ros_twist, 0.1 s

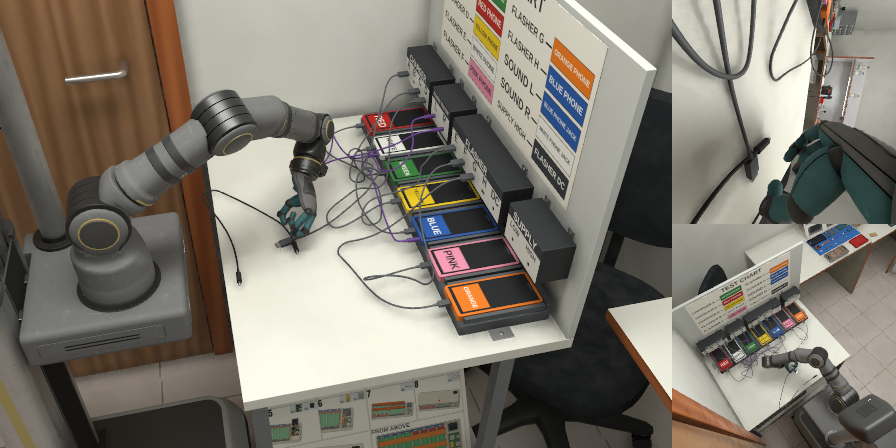R 379 83 836, -69 -19 -70, 26 -96 0, 15, tips 14 20 90, 14 59 91, 5 37 63. Base. Camera 256 -980 1760, 16 74 -65, 98 -22 -1

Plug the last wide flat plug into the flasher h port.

twist: {linear: {x: -0.011, y: -0.011, z: -0.014}, angular: {x: 0.00, y: 0.00, z: 0.00}}
gripper: {position: 0.015}
thumb: {thumb_x: 0.000, thumb_y: 0.000, thumb_z: 0.000}
index: {index_x: 0.000, index_y: 0.000, index_z: 0.000}
middle: {middle_x: 0.000, middle_y: 0.000, middle_z: 0.000}
cmd_vel: {linear: {x: 0.000, y: 0.000}, angular: {z: 0.00}}
